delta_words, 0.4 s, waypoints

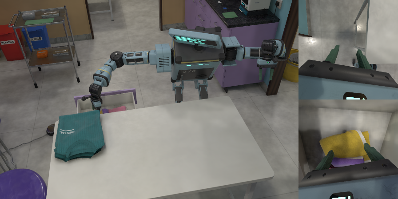R -458 1443 1553, -14 99 -6, -44 -1 90, 94. L 696 1144 1500, -1 93 -37, -100 0 3, 55. Base. Camera 2172, -3 65 76, 100 5 0

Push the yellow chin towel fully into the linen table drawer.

R left 6 down 4 near 2 tipaway 0 close 33 L up 1 tipaway 0 B500500500
